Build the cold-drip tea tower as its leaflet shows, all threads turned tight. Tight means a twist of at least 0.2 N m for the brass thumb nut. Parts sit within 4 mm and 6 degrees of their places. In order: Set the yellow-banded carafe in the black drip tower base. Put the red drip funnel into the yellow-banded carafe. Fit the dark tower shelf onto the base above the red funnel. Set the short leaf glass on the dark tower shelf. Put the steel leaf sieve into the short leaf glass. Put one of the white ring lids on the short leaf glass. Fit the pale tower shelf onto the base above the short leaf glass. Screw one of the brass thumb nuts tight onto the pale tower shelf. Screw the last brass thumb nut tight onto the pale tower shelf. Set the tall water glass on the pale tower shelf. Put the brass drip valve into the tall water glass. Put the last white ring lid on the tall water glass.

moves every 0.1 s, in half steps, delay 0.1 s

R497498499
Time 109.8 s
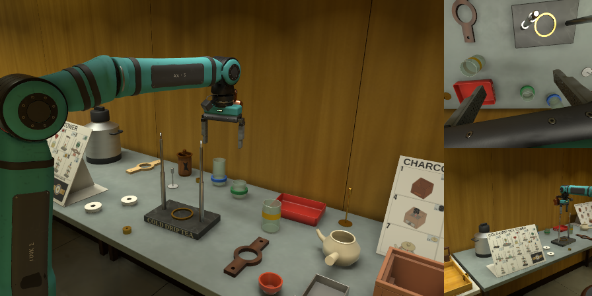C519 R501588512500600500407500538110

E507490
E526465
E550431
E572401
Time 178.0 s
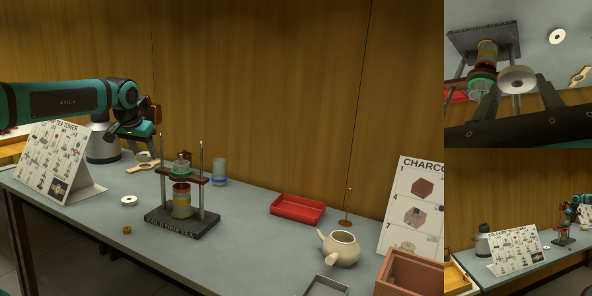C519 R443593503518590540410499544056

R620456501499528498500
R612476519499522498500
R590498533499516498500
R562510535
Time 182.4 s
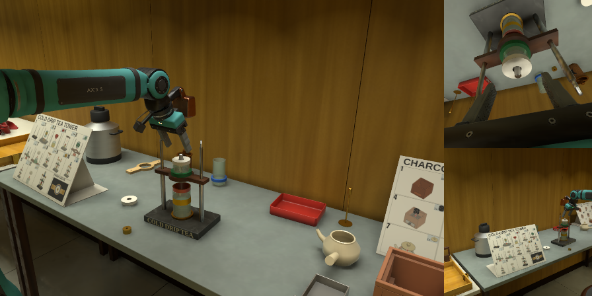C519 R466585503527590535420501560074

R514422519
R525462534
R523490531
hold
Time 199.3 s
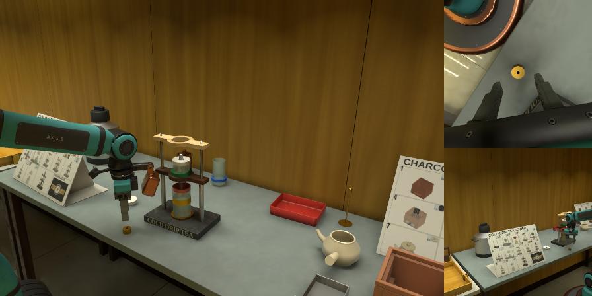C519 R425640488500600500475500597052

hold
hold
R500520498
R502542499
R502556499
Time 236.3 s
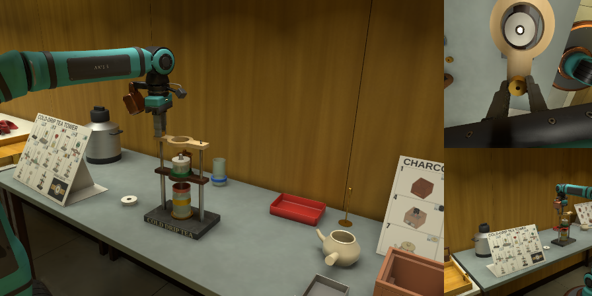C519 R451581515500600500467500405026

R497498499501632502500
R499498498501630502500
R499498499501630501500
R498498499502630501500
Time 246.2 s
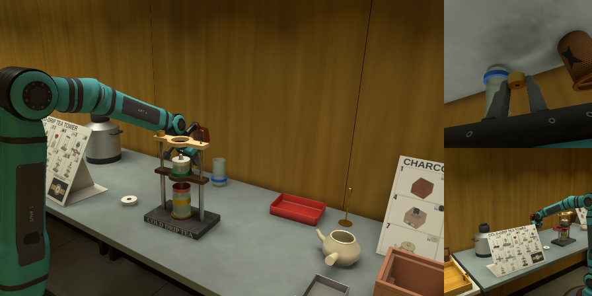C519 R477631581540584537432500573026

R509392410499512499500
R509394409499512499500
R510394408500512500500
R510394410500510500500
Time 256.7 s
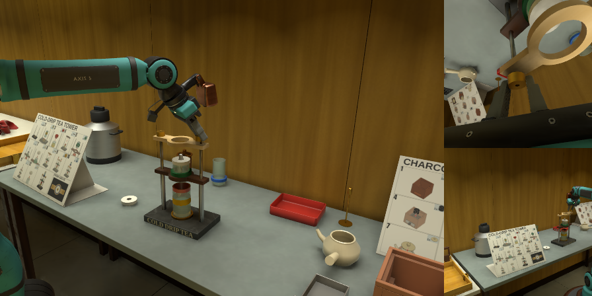C519 R486577496548584525453501588026

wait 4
R498500499
R498502499
hold
R498504499499500502500
hold
hold
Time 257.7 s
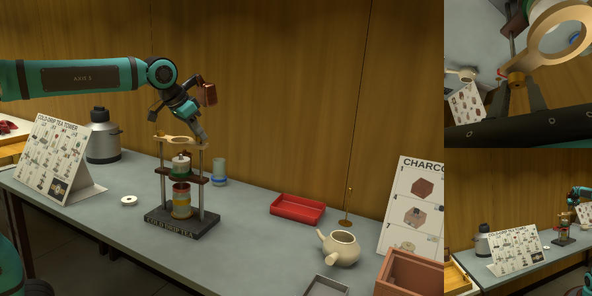C519 R486577496548584525453501588026

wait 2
R499502497
hold
R497504496
R495504497
hold
R497502501
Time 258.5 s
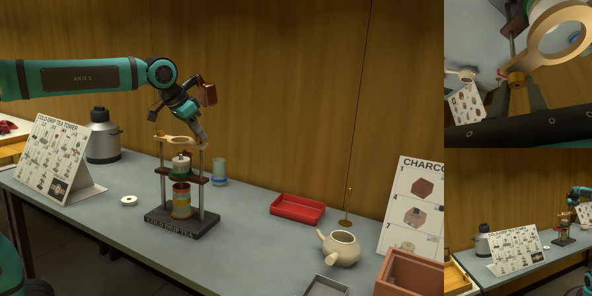C519 R485577496548584525453501588026

hold
hold
R502504501500500500500
R504504502
hold
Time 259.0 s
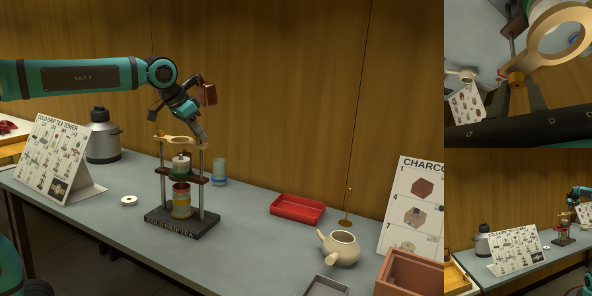C519 R485577496548584524453501588026

R506504501
R505504498
R506504497
R504504493
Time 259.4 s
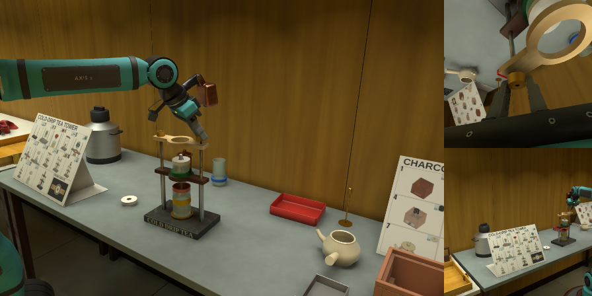C519 R486577497548584525453501588026

hold
R499504493
R498502492
R496504491
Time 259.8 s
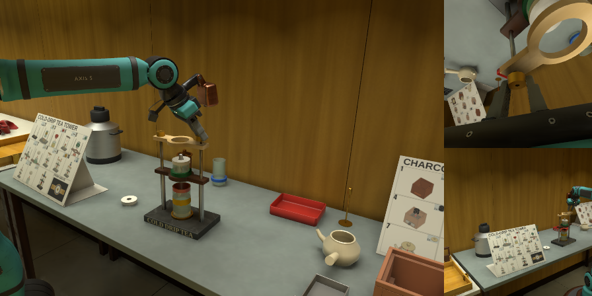C519 R486577496548584525453501588026

hold
R495504497
R494502499
R493504501
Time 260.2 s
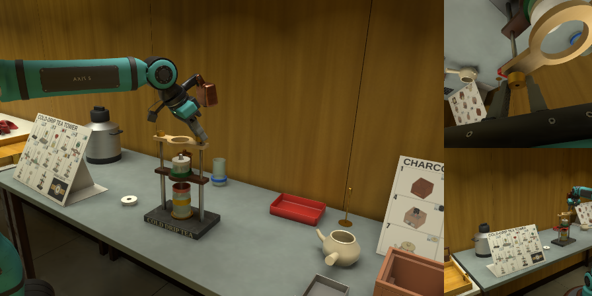C519 R486577496548584525453501588026

R494504503
R495504504
R496504507
hold
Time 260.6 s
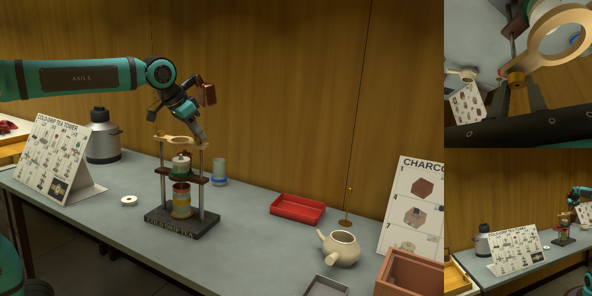C519 R485577496548584524453501588026

R502502505
R503504504
R505504503
R506504501
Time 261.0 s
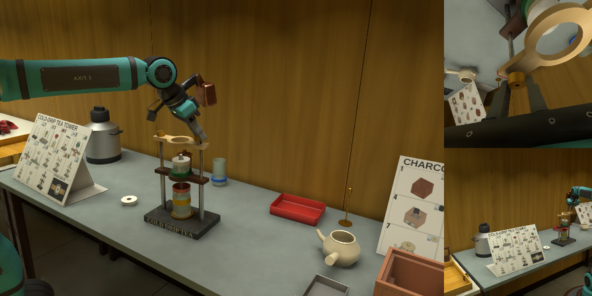C519 R485577497548584524453501588026

R507504499
R506504497
R506504497
R507504495
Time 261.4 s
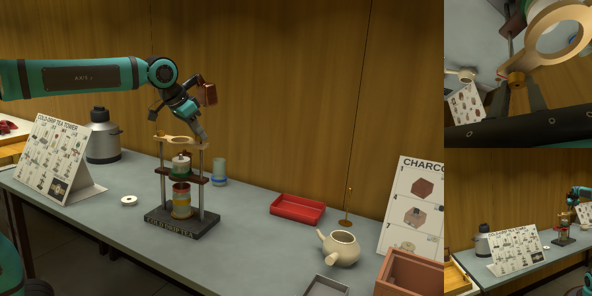C519 R485577497548584525453501588026

R507504495
R506502492
hold
R501504494
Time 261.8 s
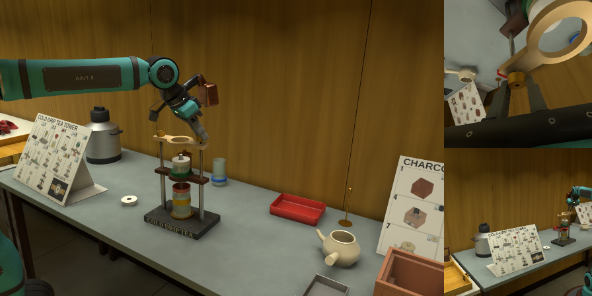C519 R487577497548584525453501588026

R497500496
hold
R499500497500500500500
R499502497
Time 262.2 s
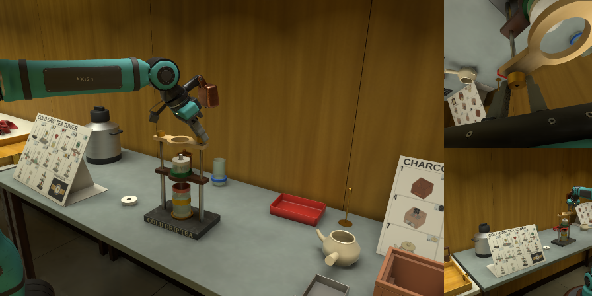C519 R487578497548584525453501588026

R499502497
R498502499502500501500
R498502499
R498502499
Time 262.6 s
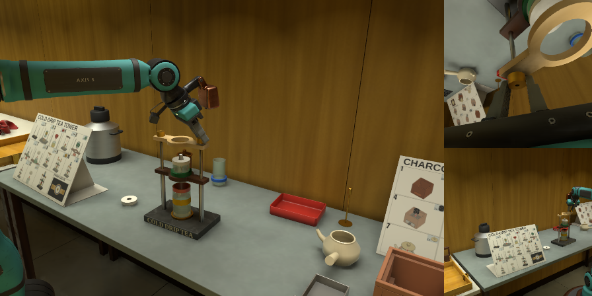C519 R487579497547584525453500588026

R498506499
R499508497
hold
hold
R501506498499500502500
hold
R500504500497500501500
hold
R499498497500500500500
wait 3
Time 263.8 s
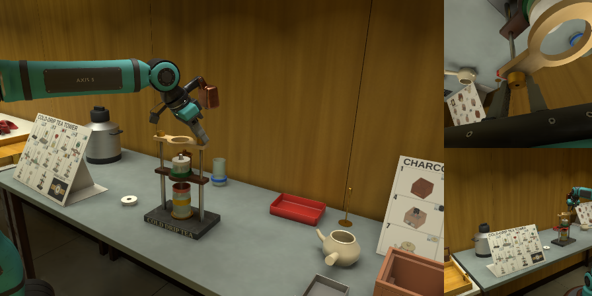C519 R487579497547585525453500588026

hold
R499498497500500500512
hold
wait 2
R498498499498500504500
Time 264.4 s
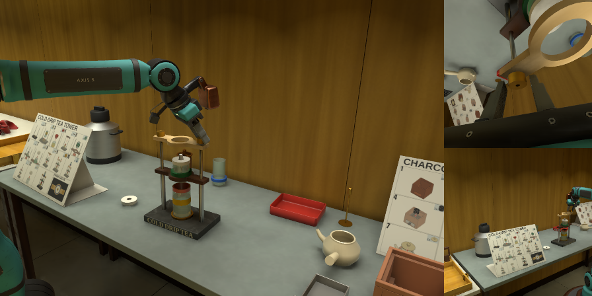C519 R487579497547585525453500588038

R496498498493500512500
R498498499488500523500
R499500497484500530500
R501500498483500532500
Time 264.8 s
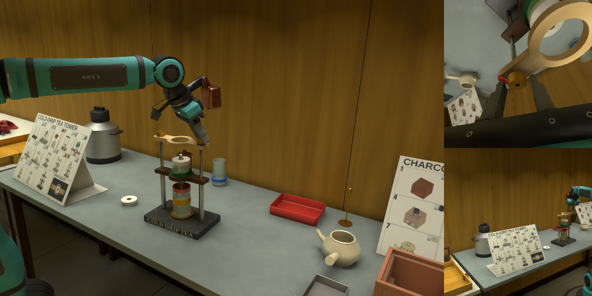C519 R486579497540589521453500588038

R499500497482500534500
R496500498482500534500
R495502497481500535500
R491502495481500535500
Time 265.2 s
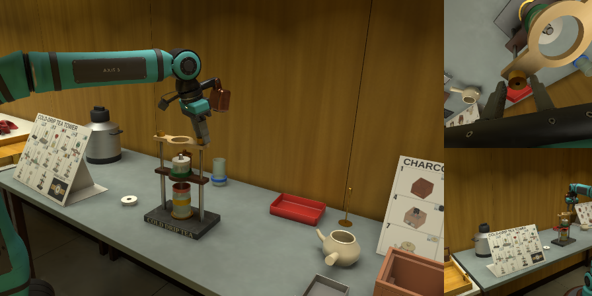C519 R487579496524596513453500588038

R489502494481500535500
R488500493484500530500
R491498495490500519500
hold
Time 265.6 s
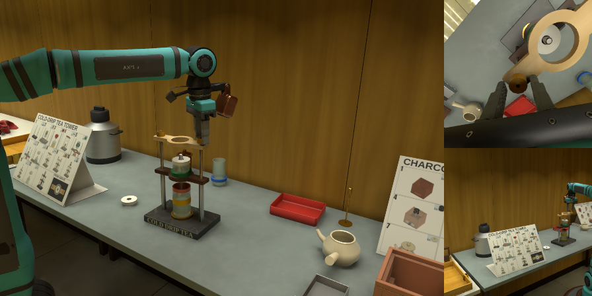C519 R485580496502600501453500588038

hold
R496498498500500500462
hold
hold
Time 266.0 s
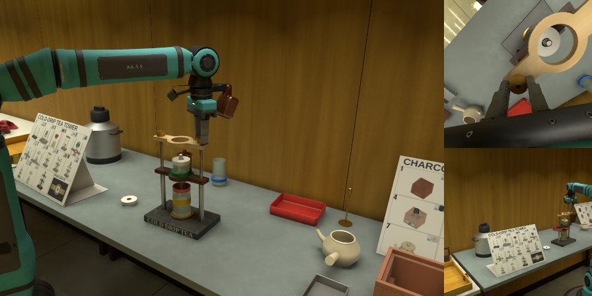C519 R485580496500600500453500588027

hold
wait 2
R497498496500546500500
R497498496500592500500
R497498497500626500500
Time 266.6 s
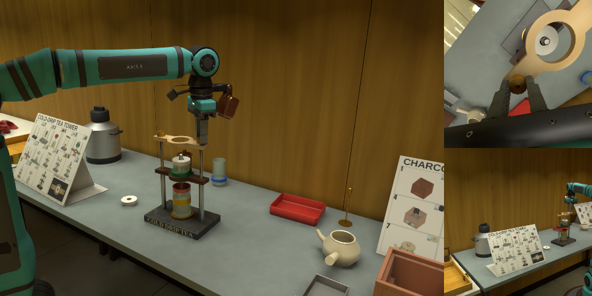C519 R485580496500600500465500594026

R497498497500634500500
R496498496500638500500
R497498496500638500500
R497498497500638500500
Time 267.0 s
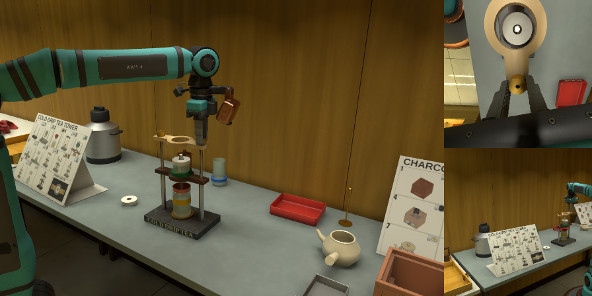C519 R485580495500600500543500590026

R496498498500636500500
R496498498500636500500
R497498498500636500500
R496498498500638500500
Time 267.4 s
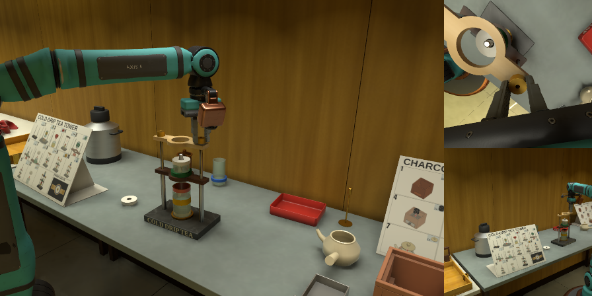C519 R485580495500600500595500530026

R496498499500638500500
R496498500500638500500
R496498499500630500500
R497498499500592500500
